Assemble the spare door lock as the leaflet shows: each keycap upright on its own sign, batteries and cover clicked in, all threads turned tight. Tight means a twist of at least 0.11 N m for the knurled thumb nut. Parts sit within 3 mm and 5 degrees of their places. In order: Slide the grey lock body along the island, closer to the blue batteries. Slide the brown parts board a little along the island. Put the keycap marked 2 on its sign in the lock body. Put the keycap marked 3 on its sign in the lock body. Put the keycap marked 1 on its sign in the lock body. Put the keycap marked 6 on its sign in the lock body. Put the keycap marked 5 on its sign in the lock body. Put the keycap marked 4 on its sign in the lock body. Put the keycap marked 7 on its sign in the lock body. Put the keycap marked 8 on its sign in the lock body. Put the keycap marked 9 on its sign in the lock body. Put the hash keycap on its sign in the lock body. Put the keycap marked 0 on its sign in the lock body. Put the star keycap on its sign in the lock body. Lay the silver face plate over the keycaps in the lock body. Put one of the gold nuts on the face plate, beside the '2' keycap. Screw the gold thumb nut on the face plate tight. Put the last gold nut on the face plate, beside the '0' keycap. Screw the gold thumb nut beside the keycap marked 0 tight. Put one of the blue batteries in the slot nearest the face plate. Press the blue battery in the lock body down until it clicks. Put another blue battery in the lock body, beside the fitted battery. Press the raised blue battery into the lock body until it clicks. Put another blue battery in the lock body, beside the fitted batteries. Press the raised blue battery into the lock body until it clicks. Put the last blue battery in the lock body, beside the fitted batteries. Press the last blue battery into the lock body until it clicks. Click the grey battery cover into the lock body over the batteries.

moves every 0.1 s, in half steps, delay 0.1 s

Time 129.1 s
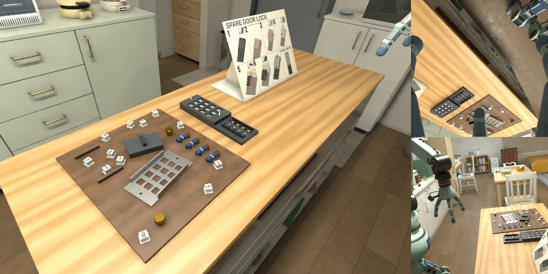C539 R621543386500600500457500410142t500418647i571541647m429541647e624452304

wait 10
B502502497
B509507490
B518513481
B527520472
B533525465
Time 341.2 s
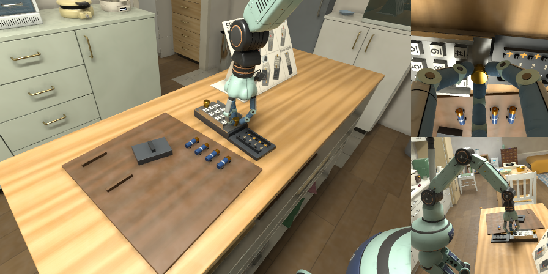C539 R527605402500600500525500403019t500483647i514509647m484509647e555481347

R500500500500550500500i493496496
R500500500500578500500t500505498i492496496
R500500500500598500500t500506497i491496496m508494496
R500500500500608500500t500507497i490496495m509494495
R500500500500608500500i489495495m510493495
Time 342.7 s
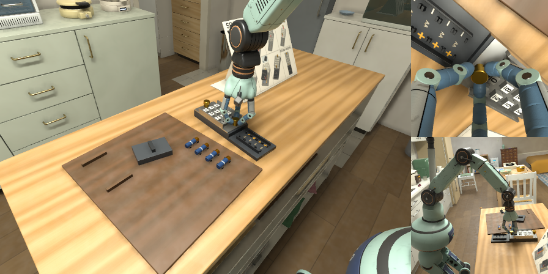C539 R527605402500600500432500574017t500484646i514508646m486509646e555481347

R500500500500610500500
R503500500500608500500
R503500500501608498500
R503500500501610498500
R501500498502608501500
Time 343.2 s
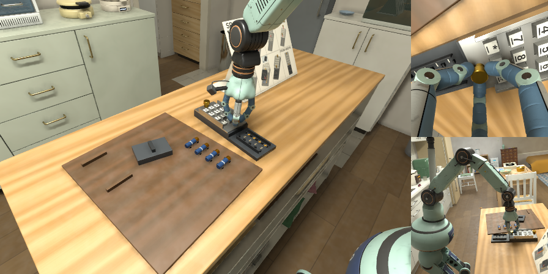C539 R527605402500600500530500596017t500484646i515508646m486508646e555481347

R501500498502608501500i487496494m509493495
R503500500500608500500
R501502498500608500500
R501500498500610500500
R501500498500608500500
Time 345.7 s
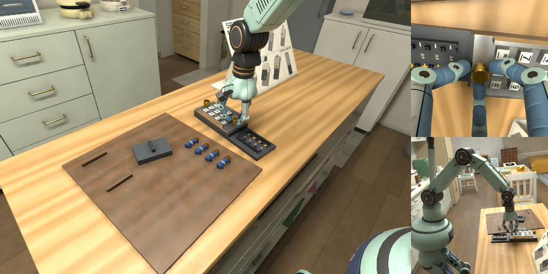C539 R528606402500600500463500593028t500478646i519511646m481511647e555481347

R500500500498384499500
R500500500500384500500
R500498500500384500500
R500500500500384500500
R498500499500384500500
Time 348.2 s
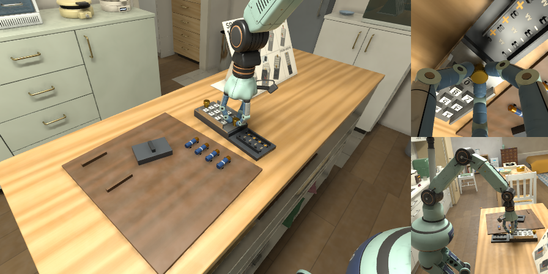C539 R527605402500600500432500426017t500484646i514508646m486509647e555481347

R502500501500610500500
R502498501500610500500
R500498500502608501500i489496495
R502498501502608501500
R502498501500608500500
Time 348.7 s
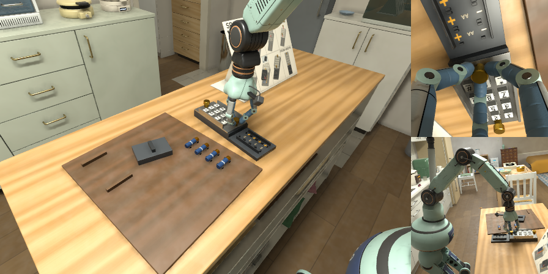C539 R527606402500600500402500522017t500484646i515508646m486509647e555481347

R500498500500608500500
R500498500500608500500
R502498501500608500500i487496494m511491494
R502498501500608500500
R502498501502610501500
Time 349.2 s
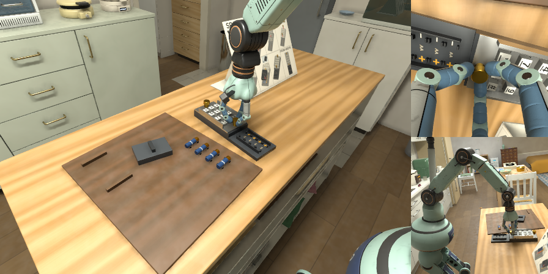C539 R527606402500600500469500595017t500483646i515508646m486509647e555481347

R502498501502608501500
R500498500500610500500
R500498500500608500500
R500498500500610500500
R501498498500610500500
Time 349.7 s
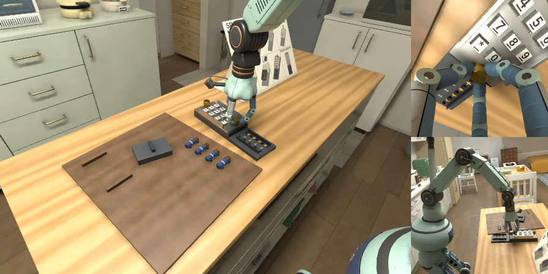C539 R527606402500600500566500575017t500483646i514508646m486508647e555481347

R500498500500608500500
R500498500500608500500
R500498500501608498500
R500498500501610498500
R500498500502604501500t501506497i491497496m509495495
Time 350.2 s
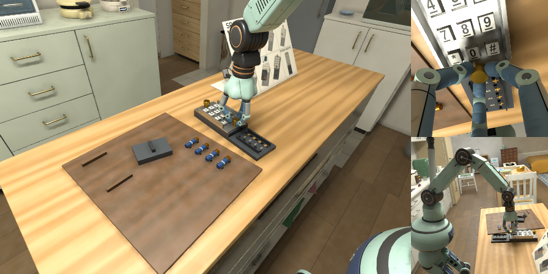C539 R527606402500600500598499480017t500483646i514508646m486508647e555482347

R500498500502588501500t500502500i497499499m503498499
R500498500500560500500t500499500i501500500m499500500
R500498500500510500500t500497500i503502500m497501500
R500500500500456500500t500496500i503502500m496501500
R500500500500416500500
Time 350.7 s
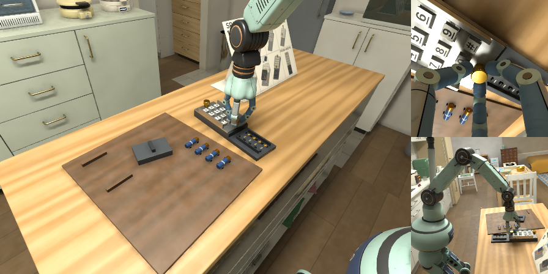C539 R527605402500600500569500427021t500481647i516509647m484510648e555481347

R500500500498394499500i502501500m497502500
R500500500498384499500i502501500
R500500500500382500500m500501499
R500500500500384500500
R501500498500384500500
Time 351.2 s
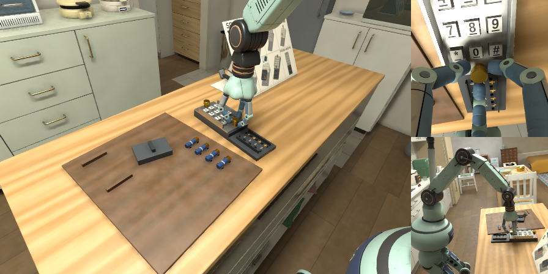C539 R527605402500600500599500516028t500478647i519511647m480511647e555481347

R500500500500384500500
R502500501500384500500
R500500500498384499500
R500500500498382499500
R500500500499384502500
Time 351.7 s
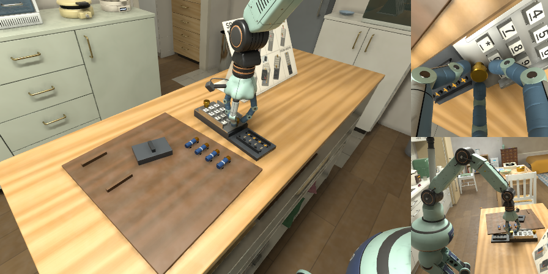C539 R527605402501600500529500596028t500478647i519511647m481511646e555481347

R500500500499384502500
R500500500500384500500
R500500500500384500500
R500498500500384500500
R500500500500382500500
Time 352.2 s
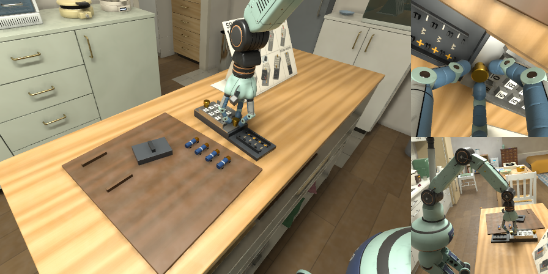C539 R527605402500600500427500569028t500478647i519511647m481511646e555481347

R500500500500384497500
R500500500501382498500
R500500500500384500500
R500500500500382500500
R500500500498382499500
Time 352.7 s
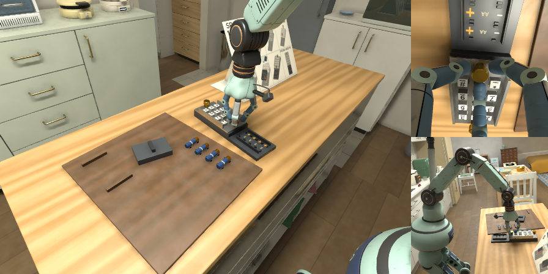C539 R527605402500600500406500465028t500478647i519511647m481511646e555481347

R500500500498384499500
R500500500500382500500
R500498500500386500500t500505500i495497500m504497500
R500498500500406500500
R500500500500430500500t500505500
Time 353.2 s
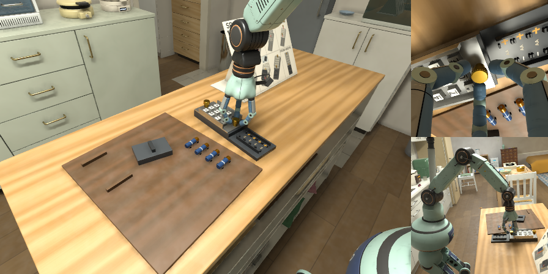C539 R528605402500600500491500400026t500479647i518511647m482511647e555481347

R500500500500464500500t500505500i495497500m505498500
R500500500500490500500t500502499i498499499m503499499
Rt500505497i494496496m507497496
R500502500500500500500t500506496i492495495m509496495
R500500500500504500500
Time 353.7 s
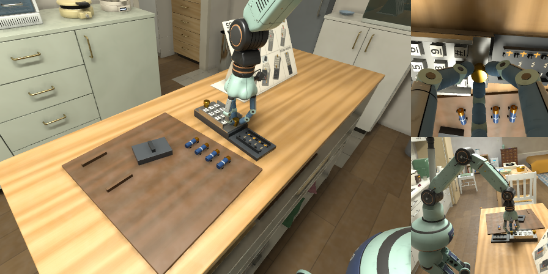C539 R527605402500600500523500403019t500483647i514509647m484508647e555481347

R500500500500526500500
R500500500500552500500
R501498498500578500500
R501500498502598501500
R500500500502608501500t500507497i490496495m509495495
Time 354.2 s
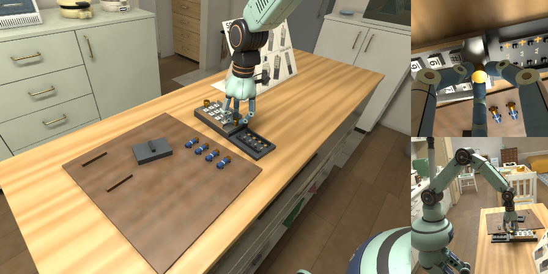C539 R527605402500600500487500401018t500484646i514508646m485509646e555481347

R500500500500608500500t500508497i489495495m510494495
R500500500500610500500m510493495
R500500500500606500500i488495494
R500500500500608500500
R500500500500610500500
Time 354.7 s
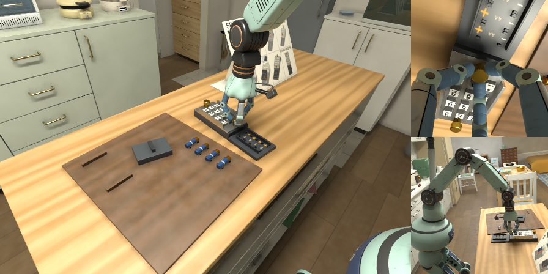C539 R527605402500600500409500460017t500484646i514508646m485509646e555481347

R500500500500610500500
R500500500500608500500
R500500500500608500500
R500500500502610501500
R502500501502610501500
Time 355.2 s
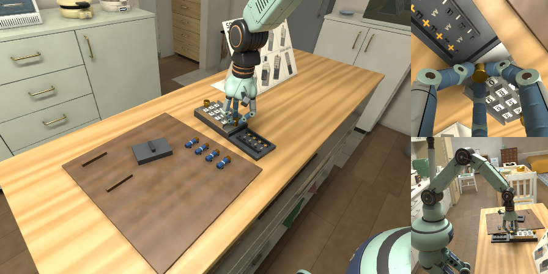C539 R527605402501600500419501558017t500484646i514508646m485509646e555481347

R502500501500610500500
R502500501500608500500
R502500501500606500500
R502500501500608500500
R502500501500608500500
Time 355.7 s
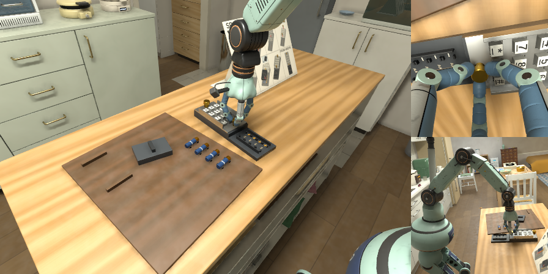C539 R527605402500600500509500600017t500484646i515508646m485508646e555481347

R503500500502610501500
R503500500502610501500
R503500500500608500500
R501500498500606500500
R501500498500608500500
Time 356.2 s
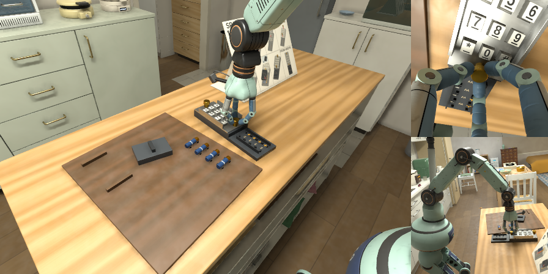C539 R527605402500600500591500542017t500484647i515507646m485508646e555481347

R501500498500610500500
R501500498500608500500
R501500498500604500500t500507497i491497496m507495497
R501500498498586499500t500502499i497499499m502498499
R501500498498560499500t500499500i501501500m499501500
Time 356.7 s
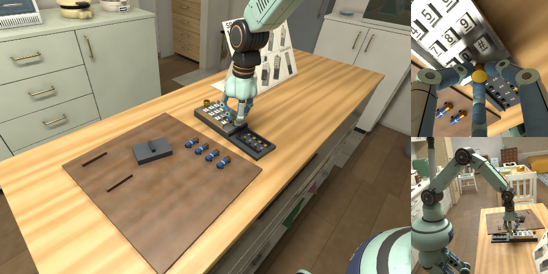C539 R527605402500600500583500444017t500484647i514508646m485508646e555481347

R501500498500508500500t500497500i503502500m497502500
R500500500500456500500t500496500i504502500m497502500
R500500500500418500500i503502500m497502500
R500500500500394500500m499501500
R500500500500384500500t500499500i501501500
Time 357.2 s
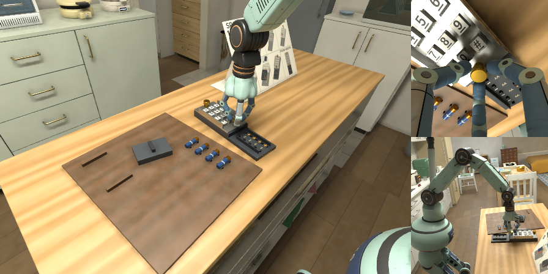C539 R527605402500600500588500452025t500479647i518509646m482510646e555481347

R500500500500384500500m500501500
R500500500500384500500i500501500
R500500500500386500500
R500500500500384500500
R500500500500384500500
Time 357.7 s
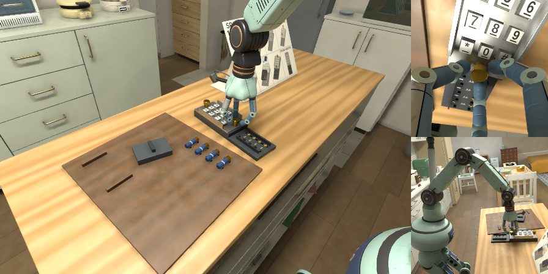C539 R527605402500600500582500557027t500478647i519511647m481511646e555481347

R500500500500384500500
R500500500498384499500
R500500500498384499500
R500500500500384500500
R500500500500384500500
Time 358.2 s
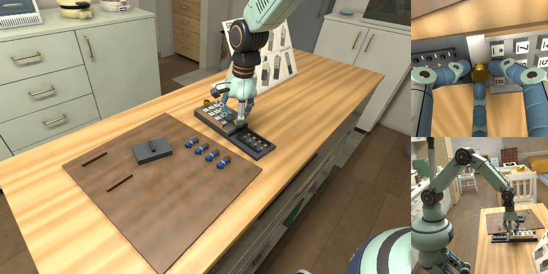C539 R527605402500600500486500599028t500478647i519511647m481511646e555481347

R500500500500384500500
R500500500498384499500
R500500500498384499500
R500500500500384500500
R500498500500384500500
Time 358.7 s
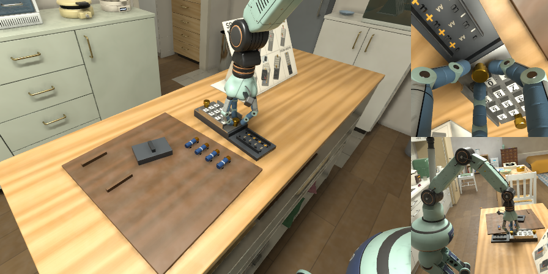C539 R527605402500600500405500531028t500478647i519511647m481511646e555481347

R500498500500384500500
R500500500500388500500t500506500i496498500m504497500
R500502500500406500500
R500500500500432500500t500506500i496497500
R500500500500462500500t500501500i496497500m501500500
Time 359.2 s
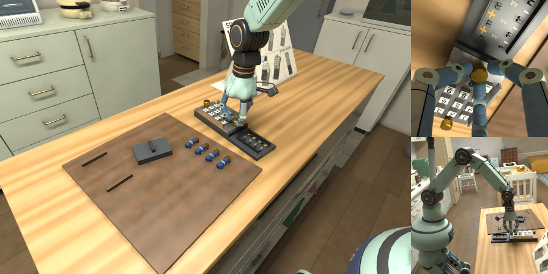C539 R527605402500600500425500434021t500482647i516510647m483510647e555481347

Ri496497500m500501500
Rt500504498i496498498m505498498
Rt500508497i493496496m510495496
R499500502500504500500t500510495i491495494m512493494
R499500502500522500500t500514493i486492491m516490491
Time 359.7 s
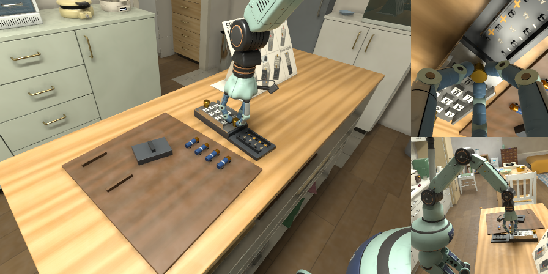C539 R528605402500600500437500422018t500483647i514508647m484509647e555481346

R500500500500546500500t500516492i482490489m518488489
R500498500500570500500
R500498500500588500500t500516492i481489488m519487488
R499498502500594500500t500518491i479488486m521485486
R499498502500596500500t500520489i476487484m524484483
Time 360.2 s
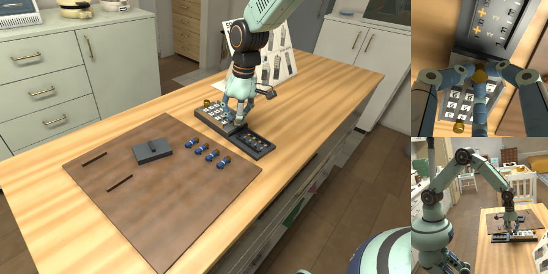C539 R528605402500600500407500463016t500485646i514508646m485509646e555481347

R500498500500596500500t500521488i475486482m524484482
R500498500500598500500
R499498502500598500500m524483482
R499498502500596500500
R502498501502598501500
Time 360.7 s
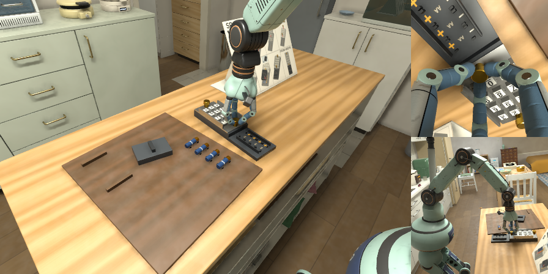C539 R527605402500600500414500551015t500485646i514507646m486509646e555481347

R502498501502598501500i475487483
R502498501500596500500
R502498501500594500500
R502498501500578500500
R502498501500560500500
